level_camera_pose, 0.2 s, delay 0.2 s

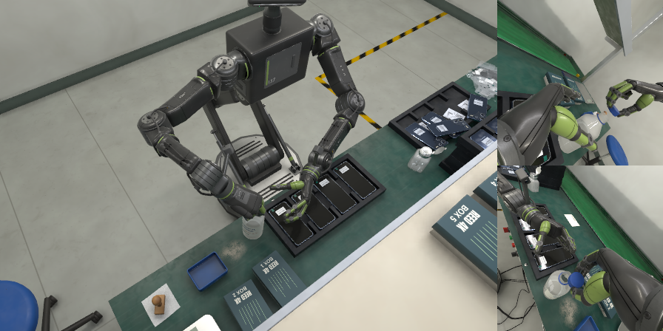R 17 928 485, 4 99 13, 95 0 -32, 26, tips 15 25 124, 24 67 126, 6 65 125, -10 43 56, -22 42 51. L 117 979 535, -93 9 -35, -35 0 94, 96, tips 15 10 124, 21 -100 126, 4 -104 125, -13 -105 122, -28 -103 103. Camera 1129, 1 82 57, 100 -2 0
R504732371504599513595500468026t500500500i500500500m500500500r500500500l500500500 L529745384407509465465500594096t500500500i500500500m500500500r500500500l500500500

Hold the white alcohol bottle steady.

R504732371504599513595500468011t502516496i499490498m500494498l500500501 L526747382407509465465500594096t500501500i500496499
